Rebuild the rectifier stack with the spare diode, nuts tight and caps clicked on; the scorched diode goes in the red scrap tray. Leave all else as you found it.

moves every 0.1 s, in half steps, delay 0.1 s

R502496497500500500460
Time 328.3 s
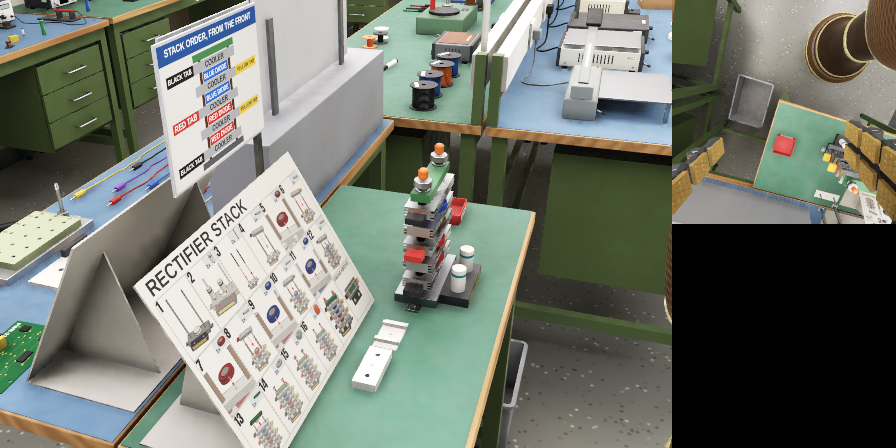C528 R610558579500600500498500400132e647432497

R487504487500500500460
R467516471500500500460
R440530453
R418538440
R409544431500500503460
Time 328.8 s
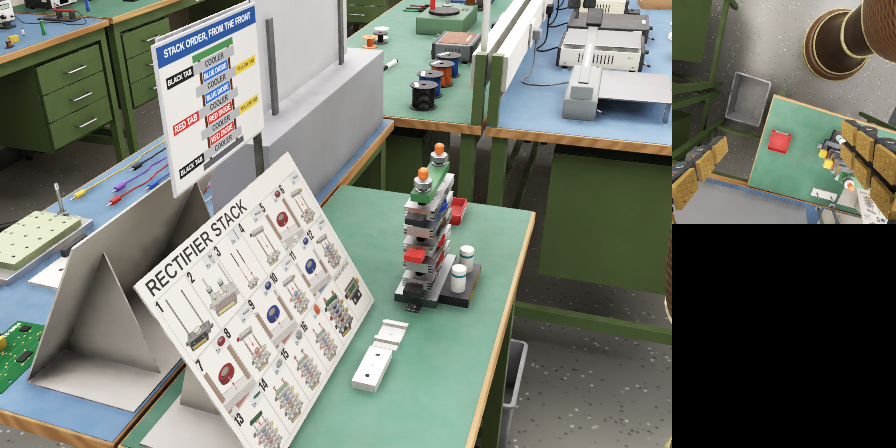C528 R601563572501600500498500400122e644433496

R408548429500500503460
R408548429499500502460
R408548429499500502460
R407546431500500503460
R407548431500498503460
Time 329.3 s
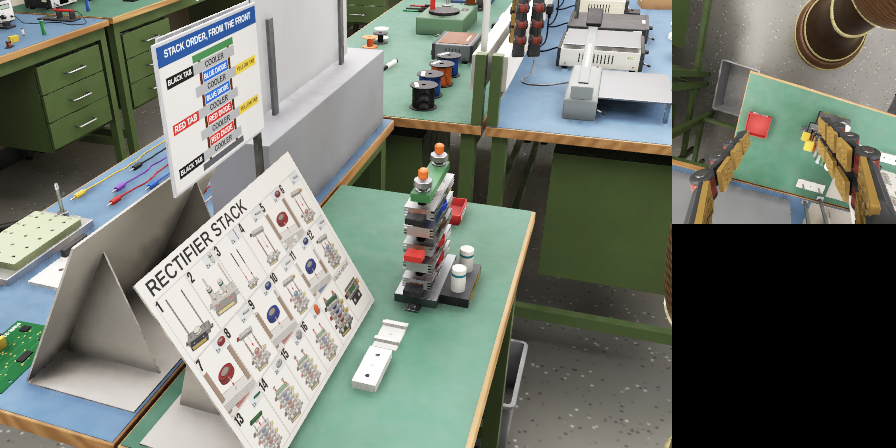C528 R573578551502600501498501400072e628438496

R408550429498498503460
R408550429498500503466
R410550433
R415550437
R435546451
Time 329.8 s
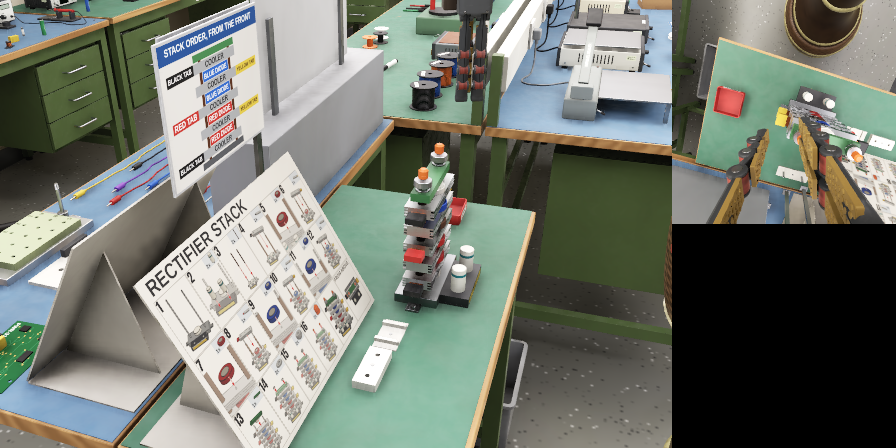C528 R548592534502600500498500400029e610447495

R459538468
R482522484
R498508493
hold
hold
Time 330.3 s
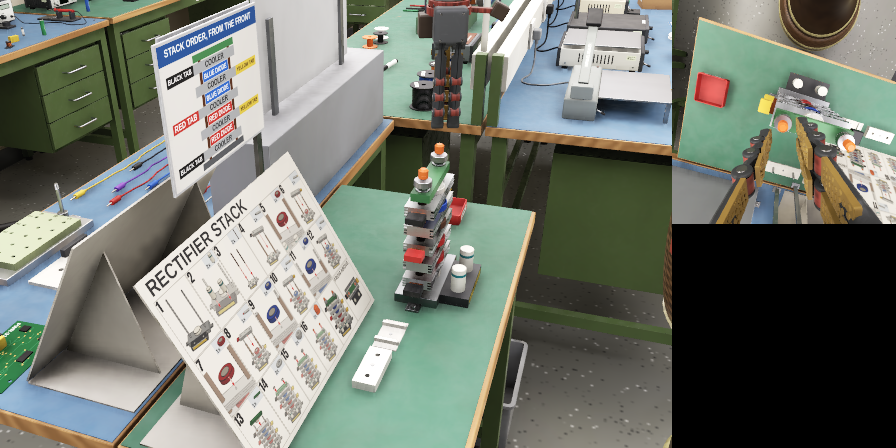C528 R543598529501600500498500400029e604450494

hold
hold
R500496497
R502494497
hold
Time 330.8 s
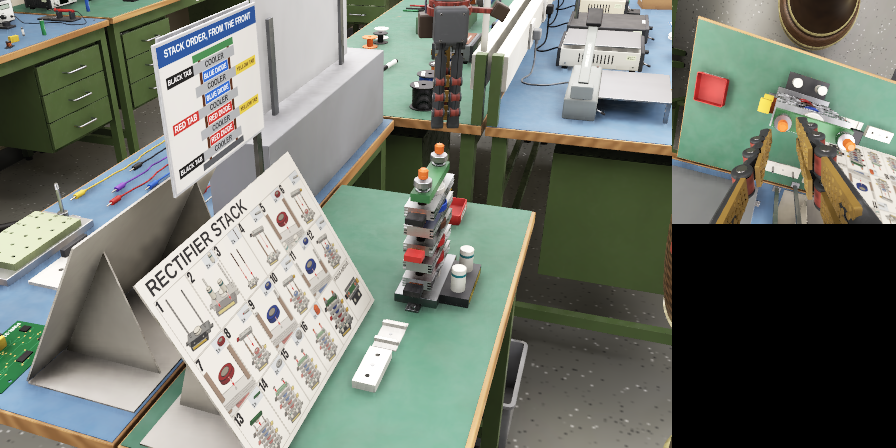C528 R542598529500600500498500400029e604450495

hold
R502496497
hold
R501500498
R498518499
R497536500
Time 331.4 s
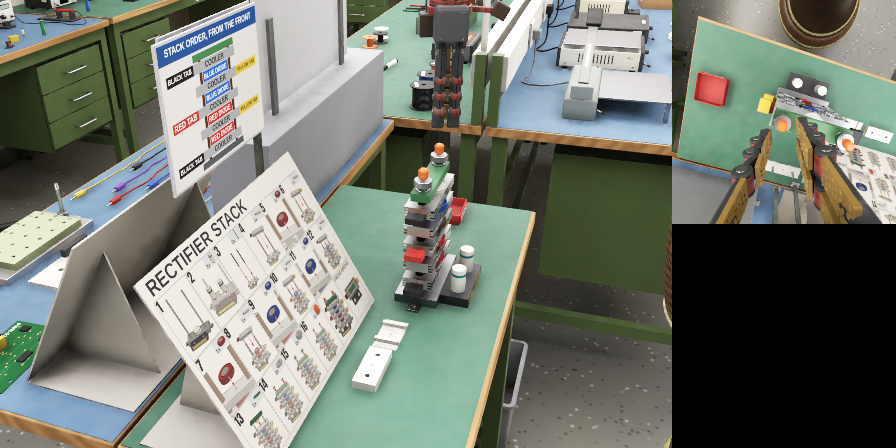C528 R542599529500600500498500400029e604451495

R497546500
R497546500502500501470
R501534498
R502520497
R502506497500500500500
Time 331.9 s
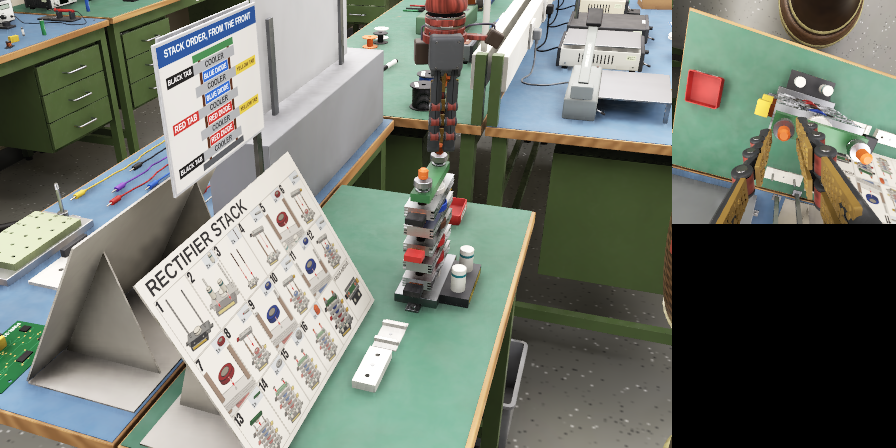C528 R541610530500600500498500400029e598457498

hold
hold
hold
hold
hold
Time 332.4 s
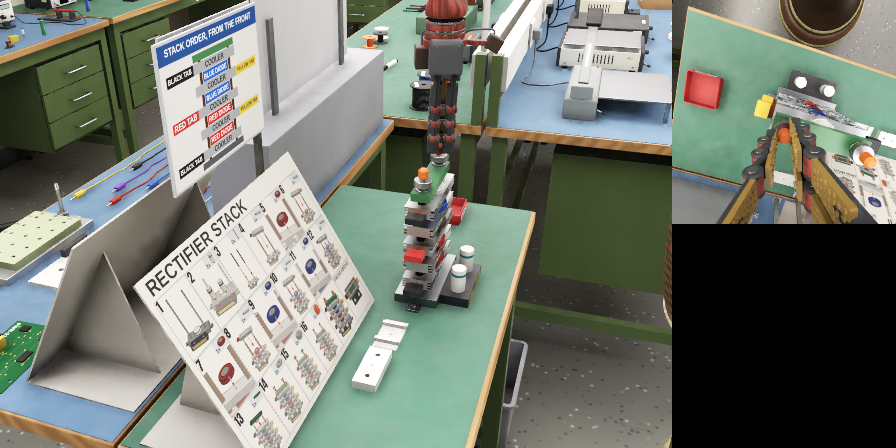C528 R541611530501600500498500400014e598458498

R504476495
R504456495
R504446498
R509454505500498500500
R521474532500490500500
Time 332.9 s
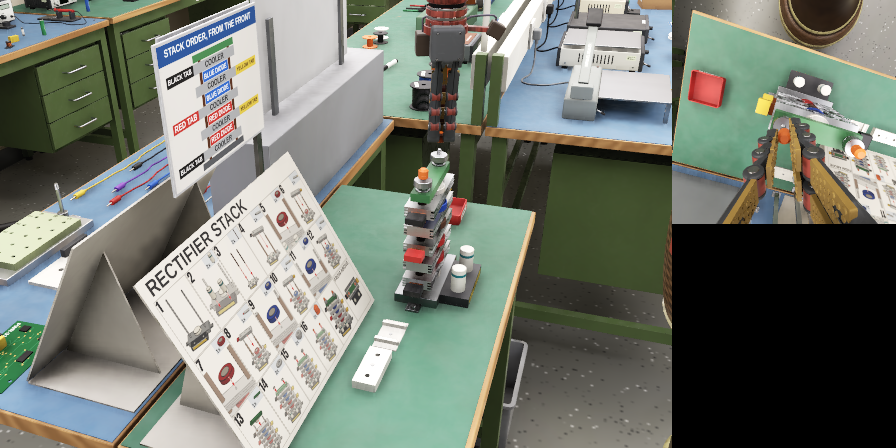C528 R542603529500600500498500400013e602453496

R535498556500482500500
R547532573500478500500
R550560578501474498500
R546584570501472498500
R538598555503470500500
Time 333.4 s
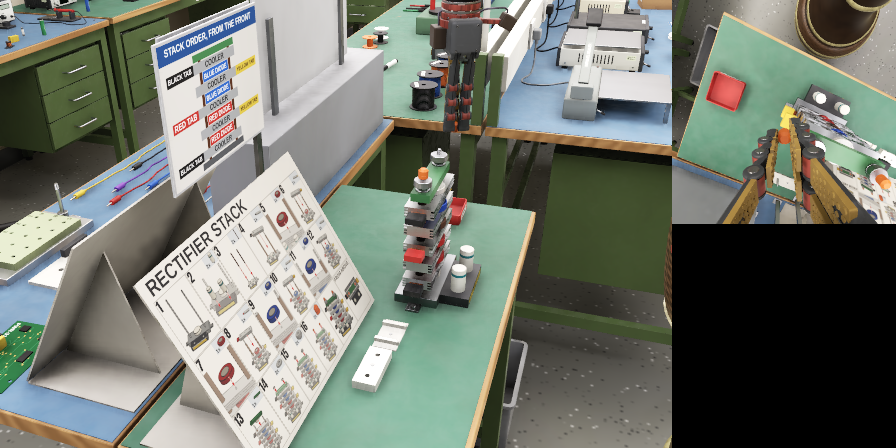C528 R552610546501600499517499401013e603460509

R530608539504470501500
R522612527503472502500
R516616518502472501500
R510618513502474501500
R507620508502482501500
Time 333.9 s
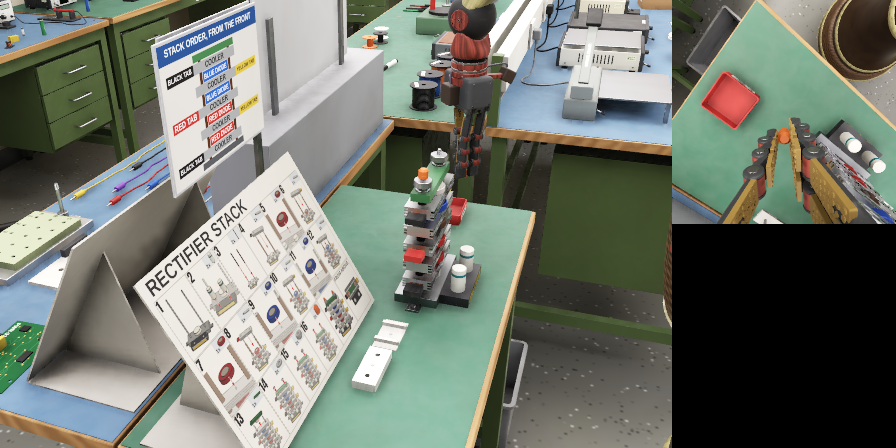C528 R557638555501600499540499408013e597477521

R504616501502490501500
R502596497
R500570497503498502517
R501544496
R502524497
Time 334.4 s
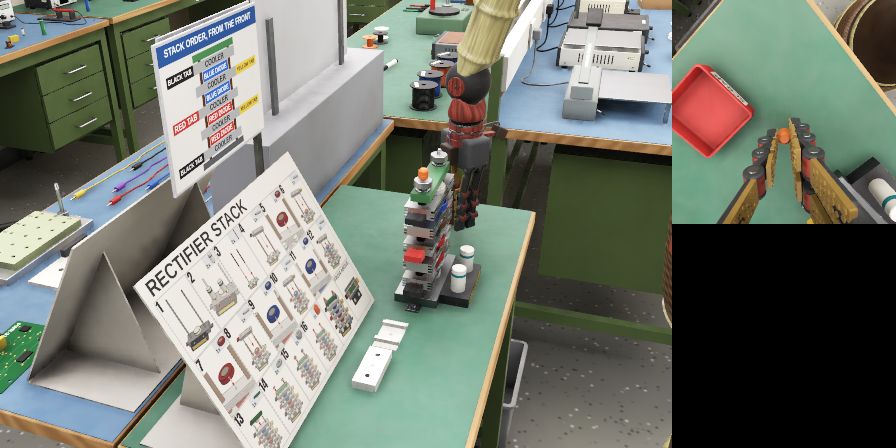C528 R558667557501600499549499413013e589501529

R502508497
hold
hold
hold
hold
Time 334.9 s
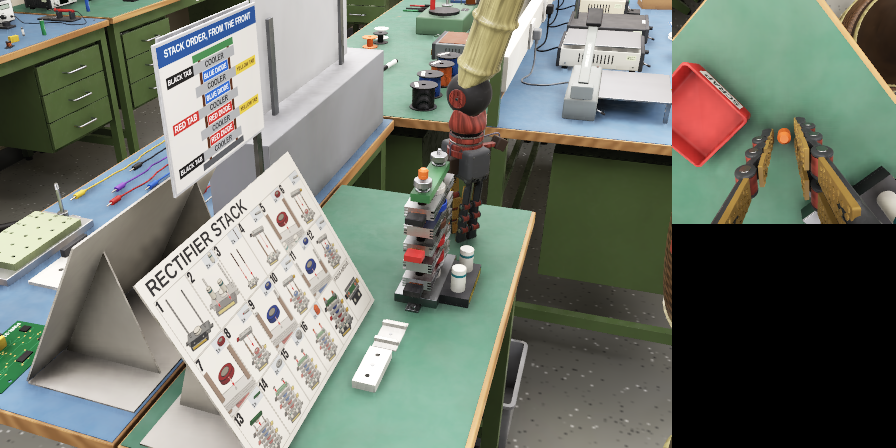C528 R558669556500600500549500413030e589502529

hold
R501466498
R501430498
R501394498
R503376492500502500500
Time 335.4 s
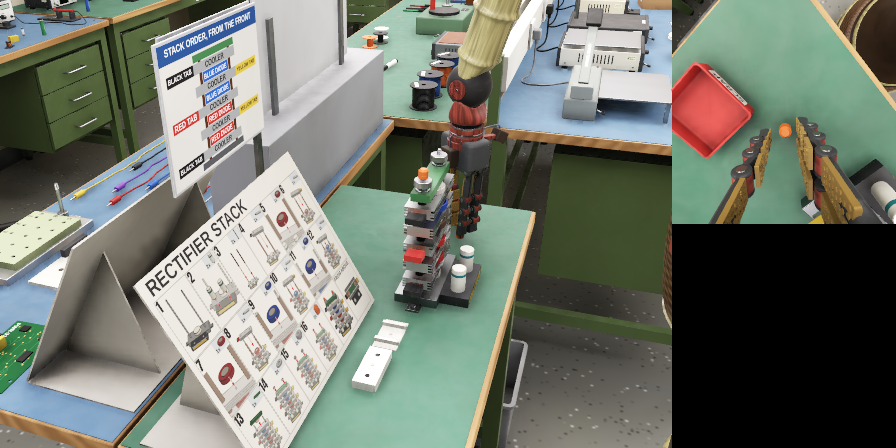C528 R558660557500600500549500413030e592492526

R499366489500506500500
R495366481498510499500
R488370473498514499500
R481374462500516497500
R475380444500516497500
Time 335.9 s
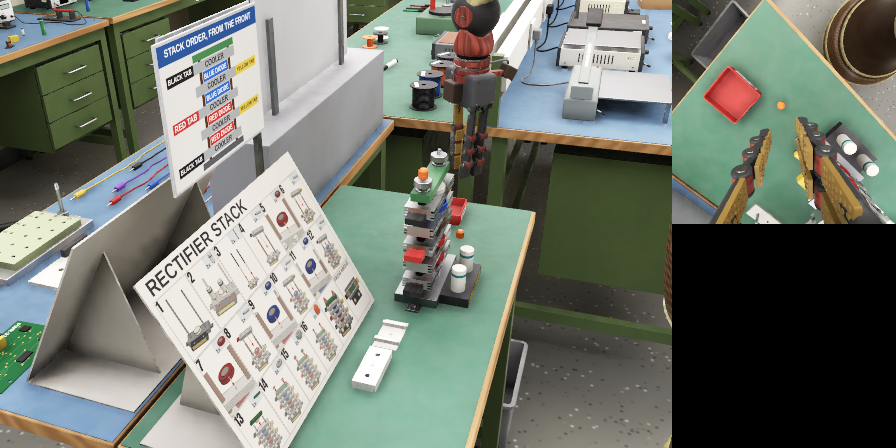C528 R556626552499600501541501409030e601465513

R469390430497514498500
R460406415498514499500
R453424404498516499500
R449450391498516499500
R443472386497514500500
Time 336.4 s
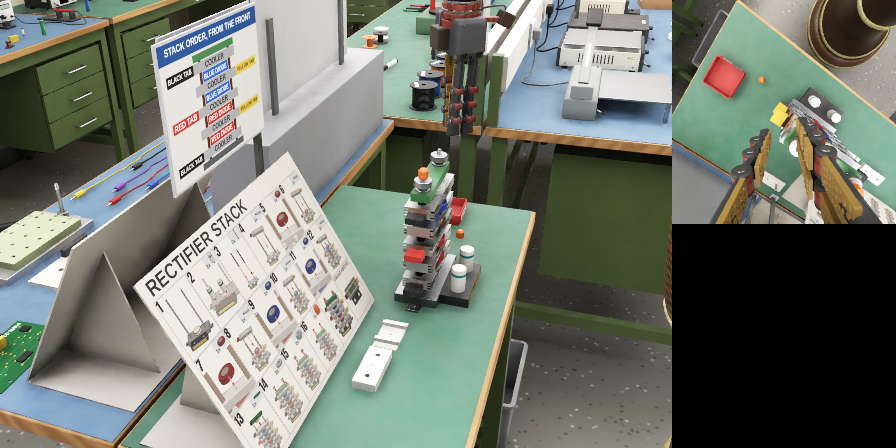C528 R546601531500600502528501404030e605451494

R442496383497514500500
R446514391497514500500
R462532416497510500500
R477540449497506500470
R491542475
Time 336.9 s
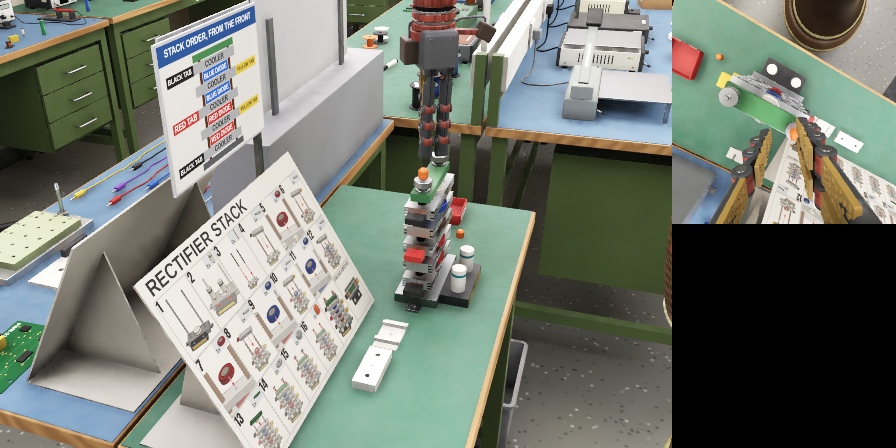C528 R532605505501600501517501401030e596455483

R499536494
R503522500
hold
hold
hold
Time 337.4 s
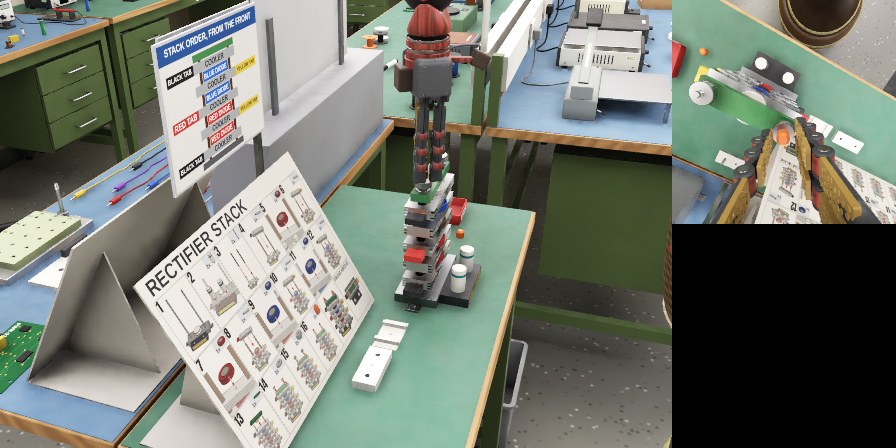C528 R532611504501600500516500401020e593458484

hold
hold
R502474497
R504454495
R506446492502502501500
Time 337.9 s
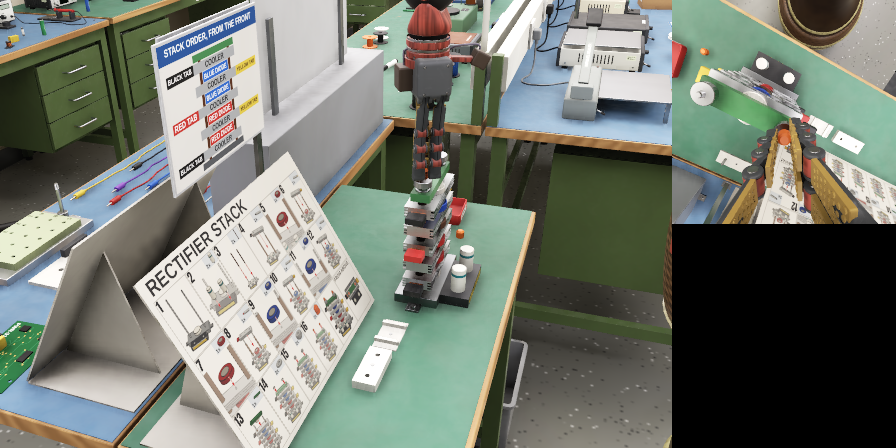C528 R531608504501600500516500401014e596455483

R514464486500510500500
R526500470500530500500
R540538453500552500500
R550574443500568500500
R552592441500576500500
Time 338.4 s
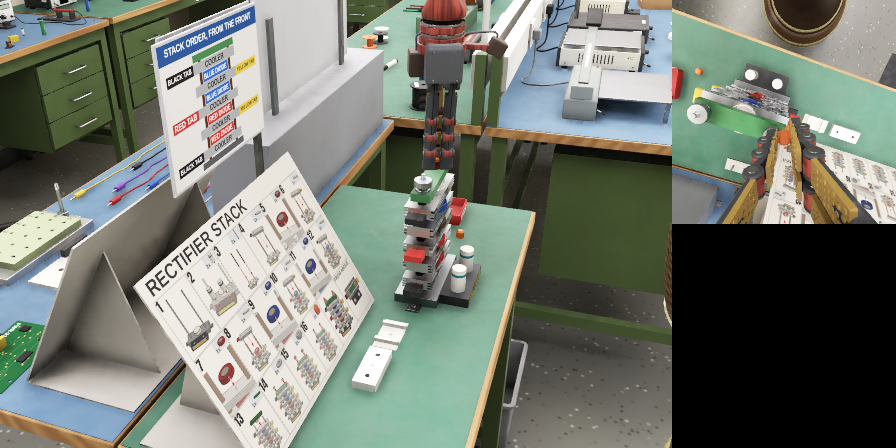C528 R538609496500600501488501401013e597454479

R551606446500580500500
R542612454499580502500
R536618465499580502500
R527622473499578502500
R519626482500570503500
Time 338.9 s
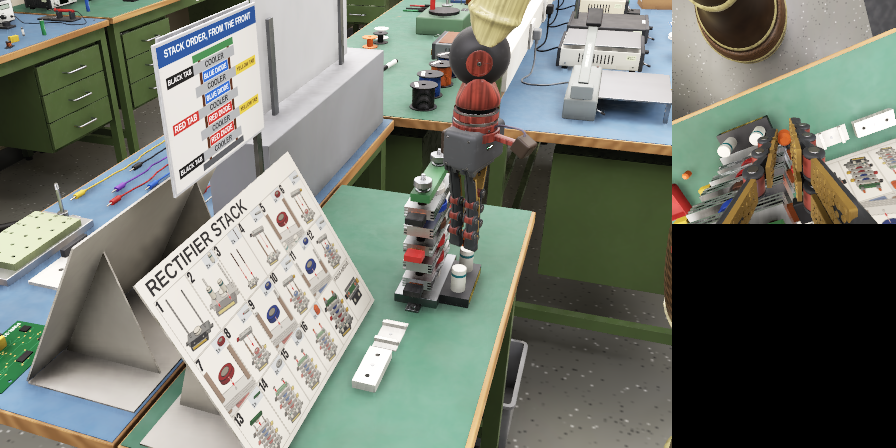C528 R549639484502600500425501434013e582473477

R513624490500558503500
R507604495500536503500
R504580498500514503516
R503550500
R504528501
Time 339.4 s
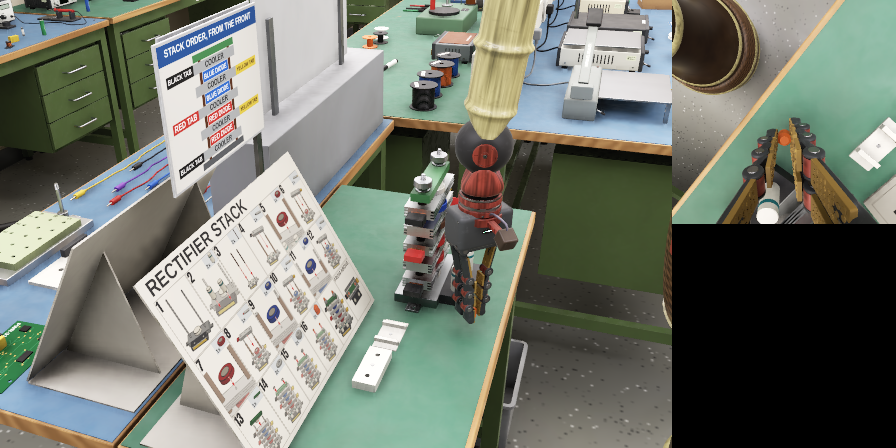C528 R551667481501600500407501464013e571495478

R499510502
R502502501
hold
hold
hold
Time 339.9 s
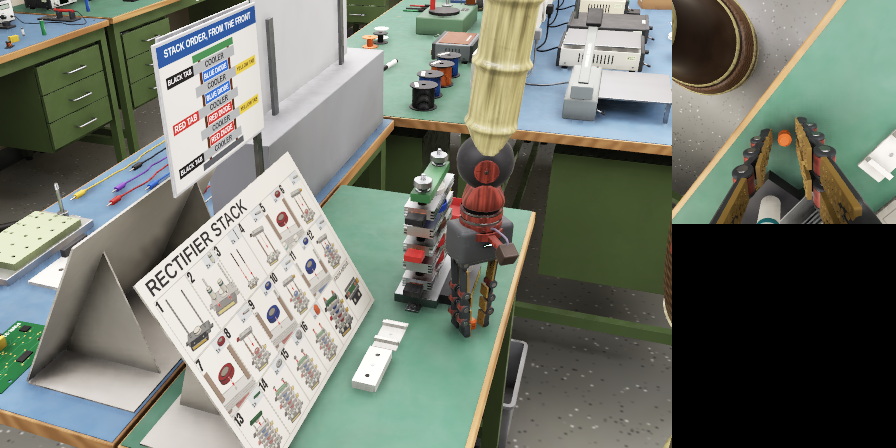C528 R551670481500600500407500464030e571497478

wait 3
R502496501
Re482504506
R503498502
hold
hold
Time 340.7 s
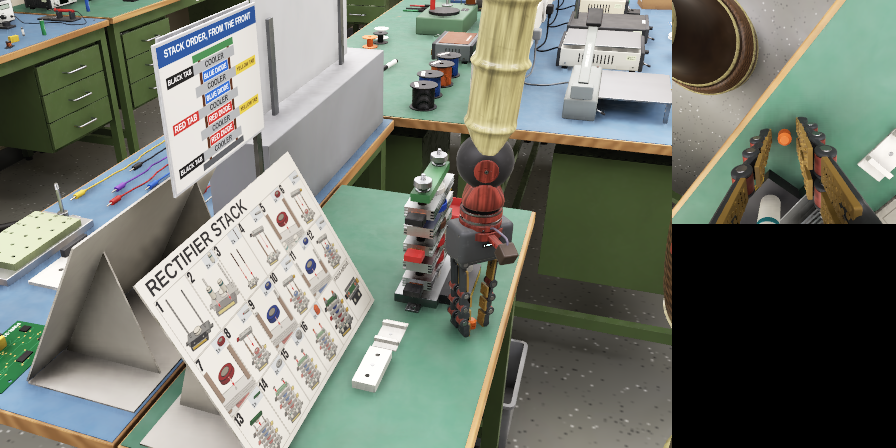C528 R551670482500600500407500464030e570497479

R502466501
R502430501500502500513
R500396503500514500500
R503378505498532499500
R498368516498560499500
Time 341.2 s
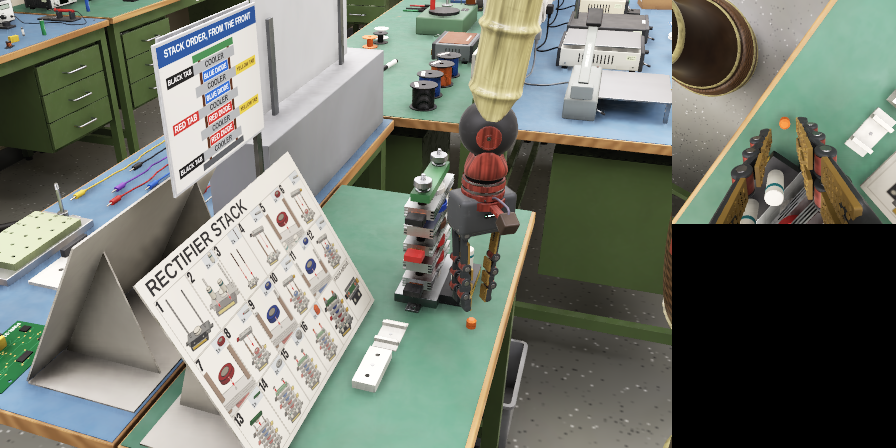C528 R551651482500600500403500475033e578479478

R496370528498586499500
R493374541500600497500
R492380552500604497500
R489386568501604498500
R487396581501606498500
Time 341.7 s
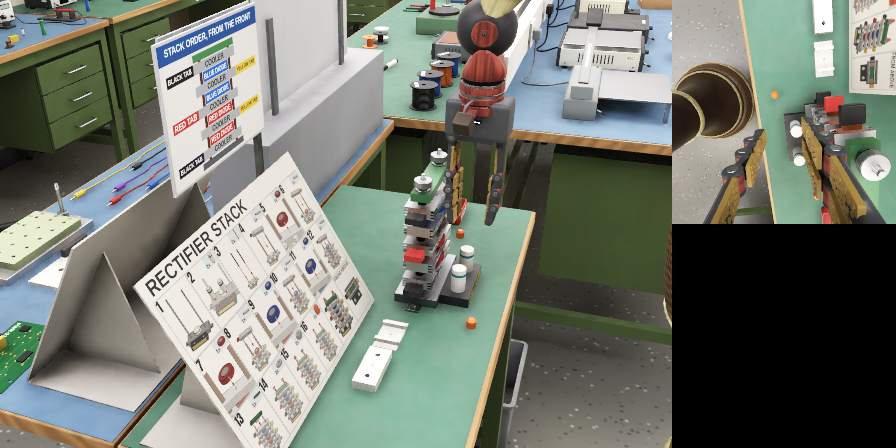C528 R549621492500600500413500550043e593459480

R483410596500606497500
R479428606500606497500
R478456615501604498500
R478488615501598498500
R485524590501576498500
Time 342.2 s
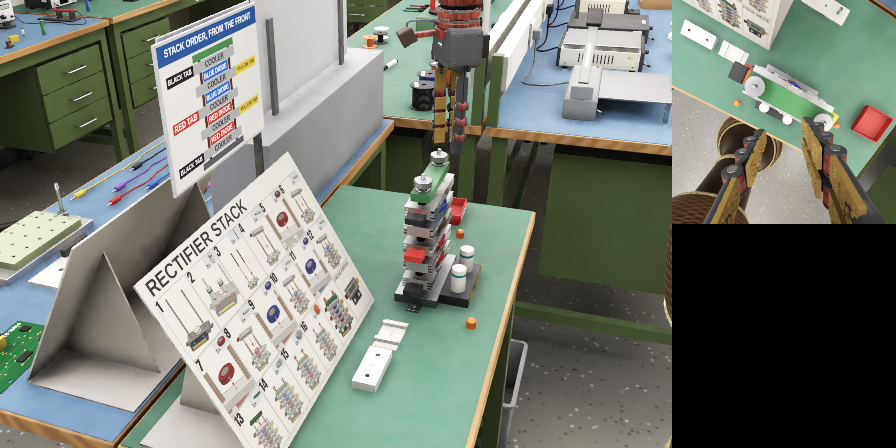C528 R543603519500600499491501600043e603451489

R492552558503550500460
R499554524504524501460
R501540506504508501460
R502518497
R504504498500500500464
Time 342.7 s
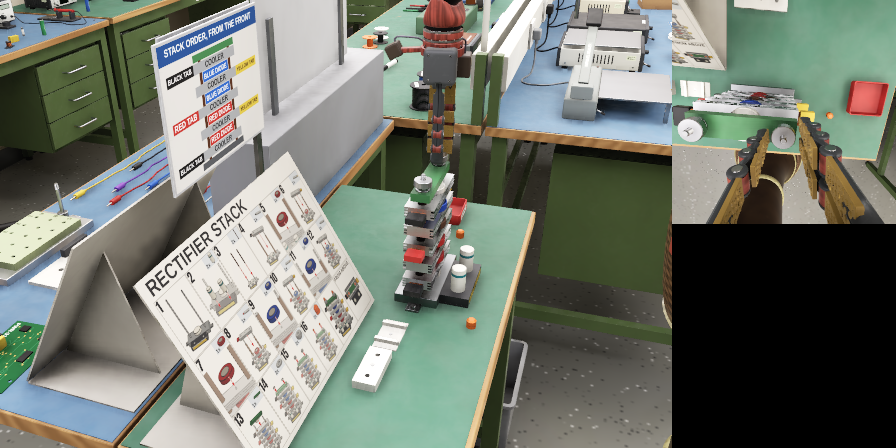C528 R541615529501600500523499597029e596461499

hold
hold
hold
hold
R503496500500454500500
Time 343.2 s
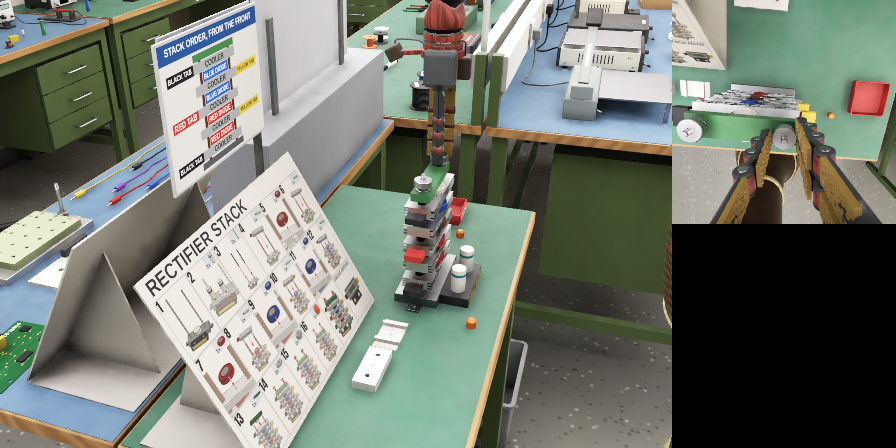C528 R541615529501600500523500597028e596461499

R503496500500408500500
R503496500499390502500
R503496500499388502500
R502496501500386500500
R502496501500386500500
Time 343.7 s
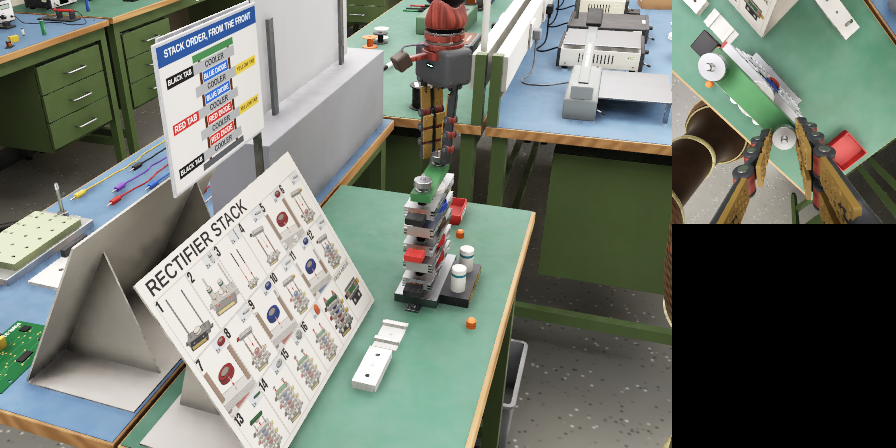C528 R541615529501600500435500576028e596461499

R502496501500388500500
R502496501500388500500
R502496501500386500500
R502496501500386500500
R502496501500388500500
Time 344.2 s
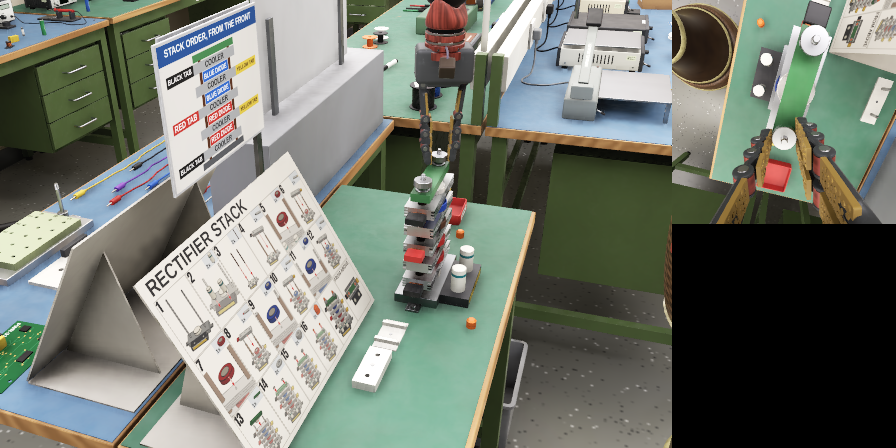C528 R541615529500600500401500483028e597461499

R500496503498388499500
R499496502500388500500
R500496500500388500500
R500496500502386501500
R500496500500386500500
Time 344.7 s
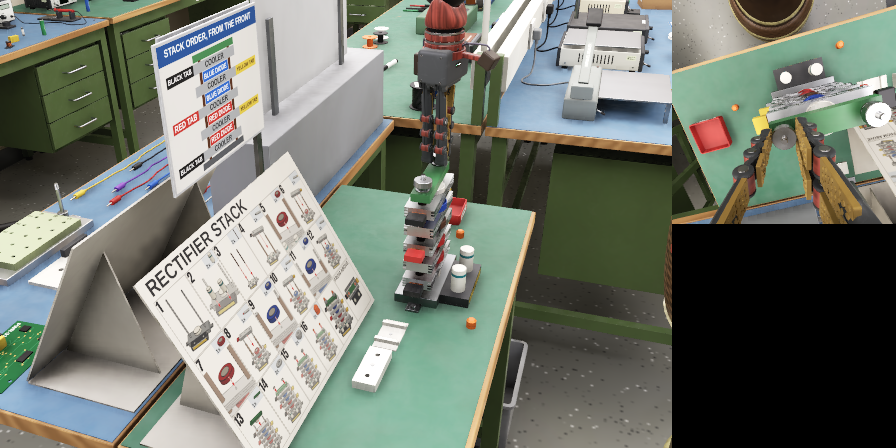C528 R541615530501600500454500411028e596461499

R500496500500388500500
R500496500500388500500
R500496500499386502500
R500496500499386502500
R500496500499388502500
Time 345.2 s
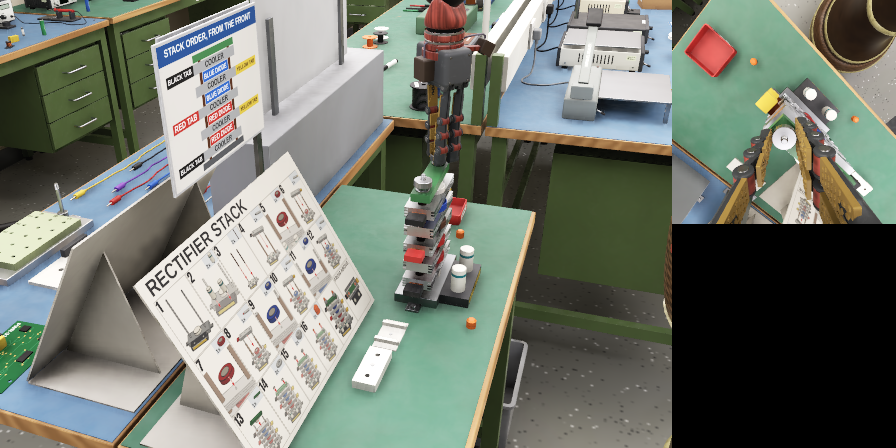C528 R541615530501600500562500421028e597461499

R501496498500388500500
R501496498500388500500
R501496498500388500500
R501496498500388500500
R501496498500388500510
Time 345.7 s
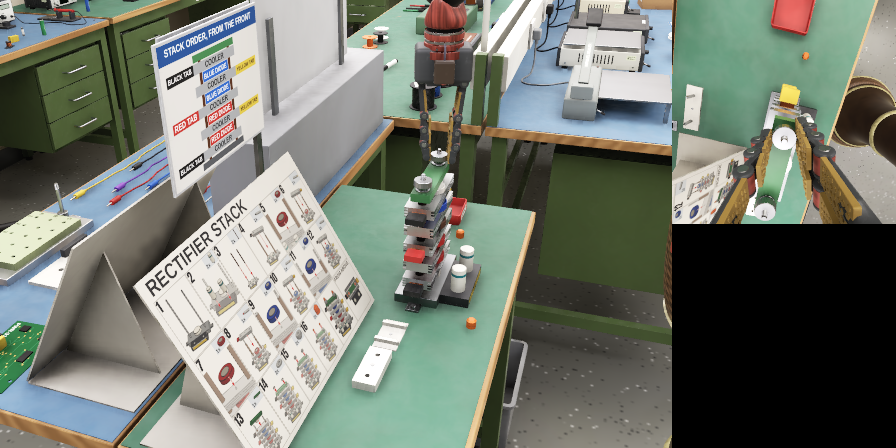C528 R541615530501600500599499513028e597461499

R501496498500388500507
R501496498500396500500
R503496500500434500500
hold
hold
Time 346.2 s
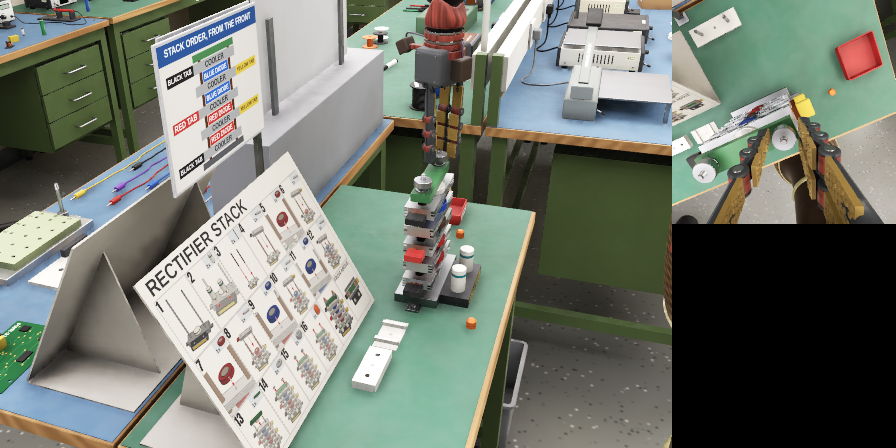C528 R541615530500600500567499574035e597461499

hold
hold
Re481500508
hold
hold
R502498497
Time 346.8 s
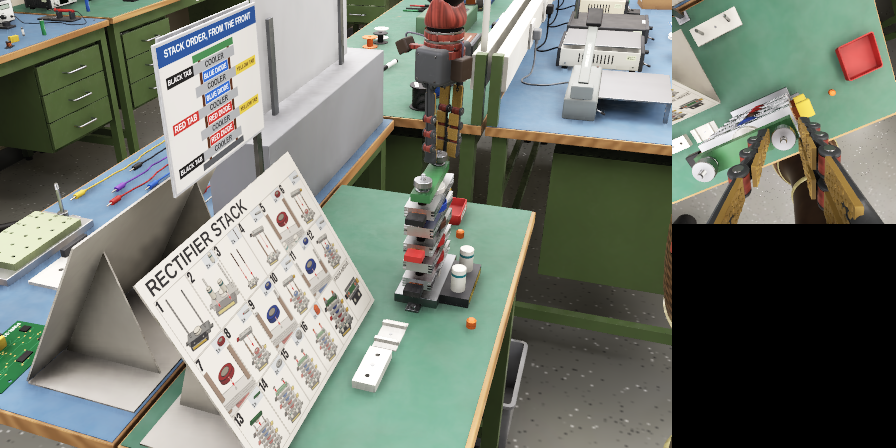C528 R541615530500600500567499574035e596460499

hold
hold
R504496495
R505496494
R504496495
hold
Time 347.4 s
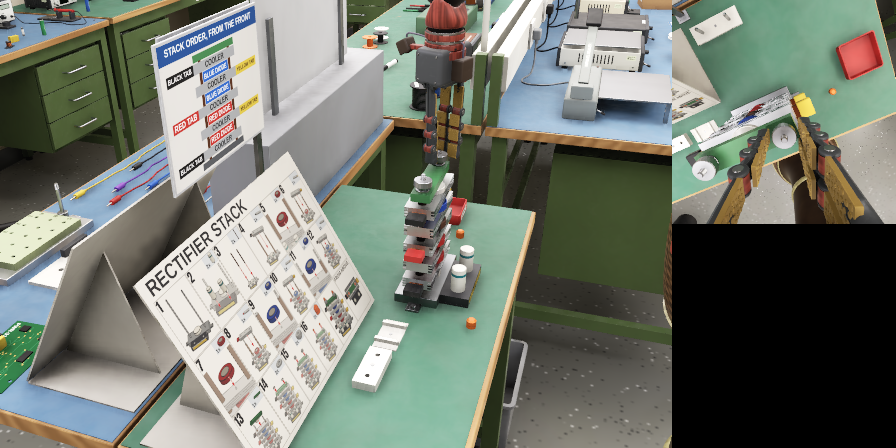C528 R541615529500600500567499574035e596460499

hold
R501496498500546500500
R501496498500592500500
R502498497500610500500
R502498497500612500500
R502496497500612500500
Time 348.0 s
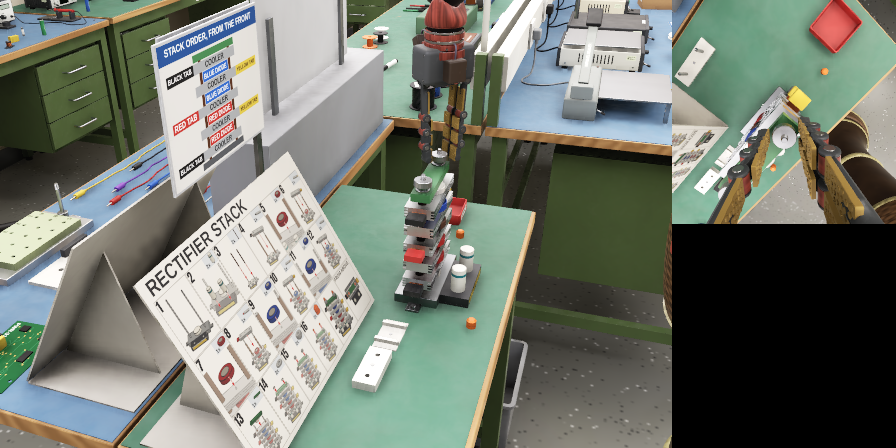C528 R541615529501600500598499520035e596460499

R503496500500612500500
R503496500502612501500
R501496498502612501500
R502496497500612500500
R502496497500612500500
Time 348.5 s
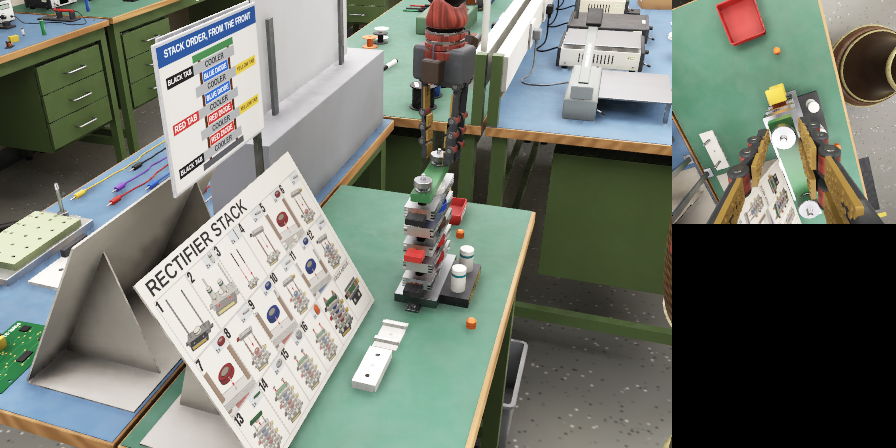C528 R541615529500600500566500425035e597460499

R501496498500612500500
R501496498500612500500
R501496498500612500500
R502496497500612500500
R502496497500612500500
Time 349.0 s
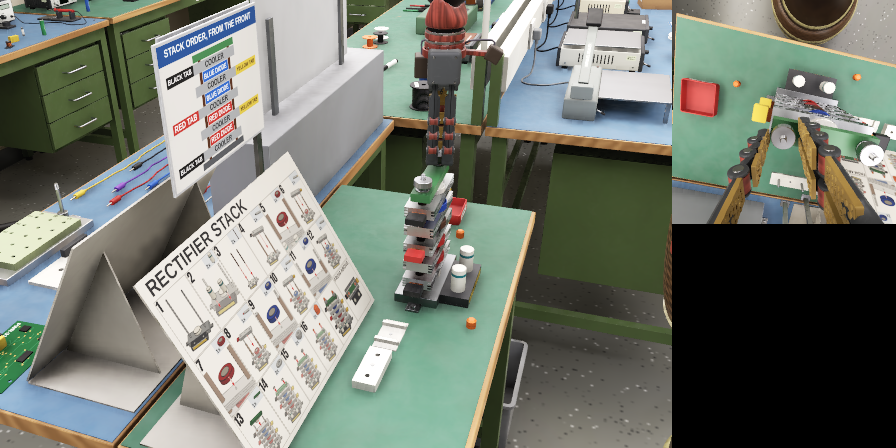C528 R541615529500600500469500405035e597460499

R504496498500612500500
R501496498500612500500
R501496498500612500500
R502496497500612500500
R502496497500612500500
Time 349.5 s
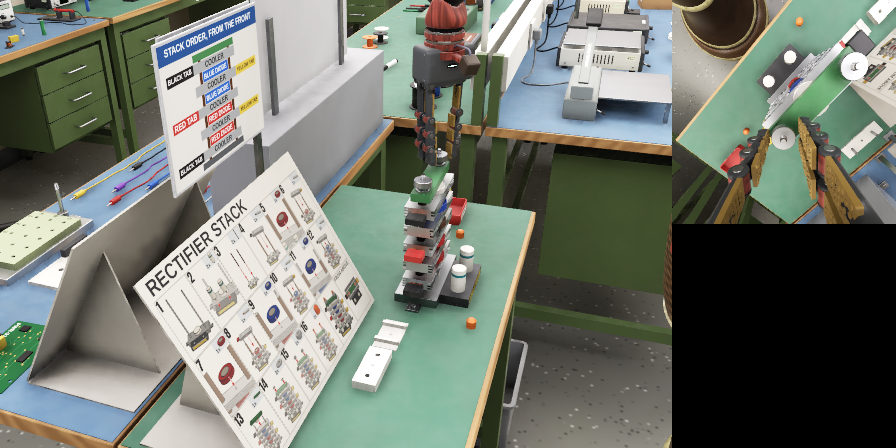C528 R541615529501600500402501478035e597461499

R501496498500612500500
R503498500501612498500
R504498498501612498500
R502496497502612501500
R502496497502612501500
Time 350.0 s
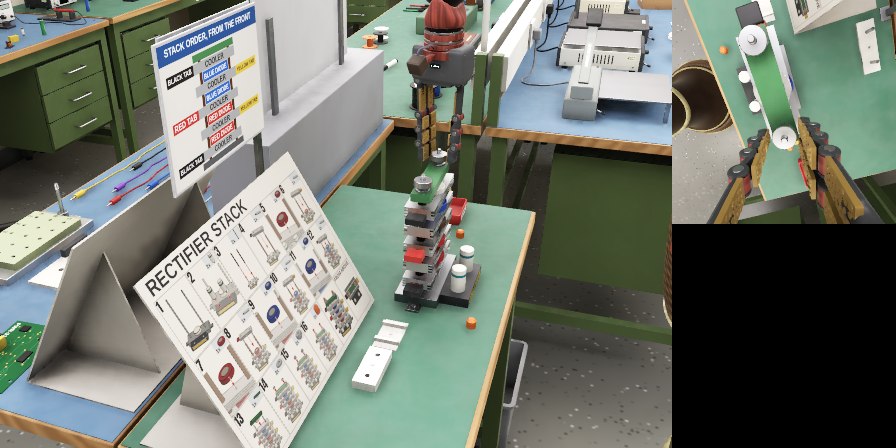C528 R541615529501600500432501573035e597461499

R502496497502612501465
R501496498500612500500
R501496498500604500500
R501498498500566500500
R502498497500518500500
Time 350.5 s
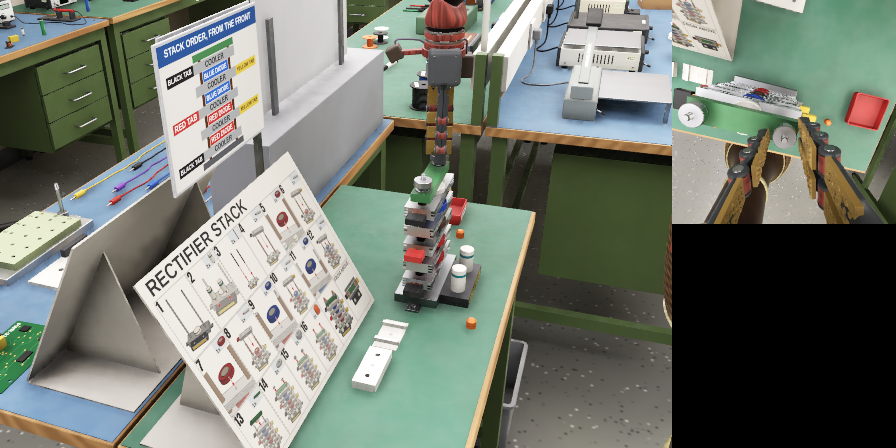C528 R541615529501600500516500599035e597461499

R502496497500458500500
R502496497500412500500
R502494497500390500500
R502494497500386500500
R502494497500388500500
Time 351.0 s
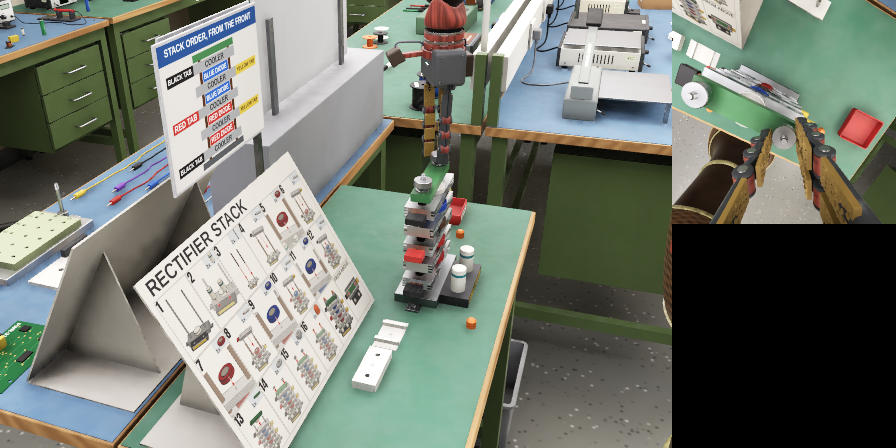C528 R541615529501600500464500593028e597461499

R502494497499388502500
R502494497499388502500
R502494497500388500500
R502494497500388500500
R502494497500388500500
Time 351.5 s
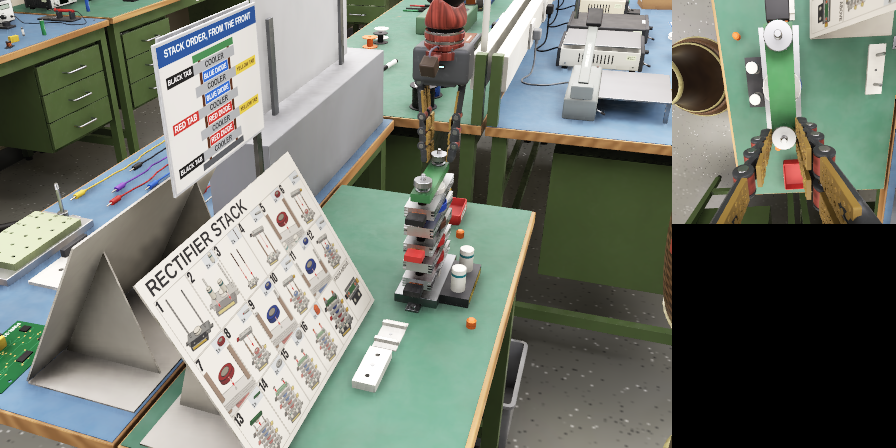C528 R541615529501600500401501516028e597461498

R502494497500386500500
R502494497500386500500
R502494497498388499500
R502494497498388499500
R502494497500388500500
